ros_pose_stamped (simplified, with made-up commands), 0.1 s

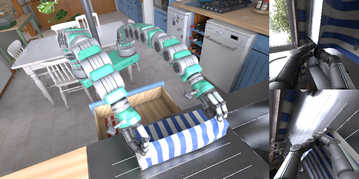R 943 -341 1038, 68 -4 -73, -70 -34 -63, 0, tips 0 5 142, 12 3 145, -12 9 144. L 1036 -58 1036, 86 -23 -46, -44 12 -89, 0, tips 0 6 146, 12 -1 147, -12 -1 146. Camera 1141 -469 1495, -64 41 -65, 62 77 -13
right_pose: {position: {x: 0.9434, y: -0.3413, z: 1.0378}, orientation: {x: -0.757, y: 0.541, z: -0.309, w: 0.196}}
right_gripper: {position: 0.0000}
right_thumb: {thumb_x: 0.0000, thumb_y: 0.0047, thumb_z: 0.1423}
right_index: {index_x: 0.0115, index_y: 0.0030, index_z: 0.1453}
right_middle: {middle_x: -0.0115, middle_y: 0.0093, middle_z: 0.1440}
left_pose: {position: {x: 1.0362, y: -0.0578, z: 1.0361}, orientation: {x: -0.519, y: 0.679, z: -0.413, w: 0.316}}
left_gripper: {position: 0.0000}
left_thumb: {thumb_x: 0.0000, thumb_y: 0.0060, thumb_z: 0.1457}
left_index: {index_x: 0.0115, index_y: -0.0010, index_z: 0.1468}
left_middle: {middle_x: -0.0115, middle_y: -0.0012, middle_z: 0.1463}

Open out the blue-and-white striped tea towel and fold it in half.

right_pose: {position: {x: 0.9437, y: -0.3424, z: 1.0328}, orientation: {x: -0.758, y: 0.542, z: -0.305, w: 0.194}}
right_thumb: {thumb_x: 0.0000, thumb_y: 0.0235, thumb_z: 0.1294}
right_index: {index_x: 0.0115, index_y: -0.0144, index_z: 0.1359}
right_middle: {middle_x: -0.0115, middle_y: -0.0016, middle_z: 0.1390}
left_pose: {position: {x: 1.0363, y: -0.0577, z: 1.0288}, orientation: {x: -0.521, y: 0.681, z: -0.410, w: 0.312}}
left_thumb: {thumb_x: 0.0000, thumb_y: -0.0210, thumb_z: 0.1288}
left_index: {index_x: 0.0115, index_y: 0.0199, index_z: 0.1347}
left_middle: {middle_x: -0.0115, middle_y: 0.0186, middle_z: 0.1346}
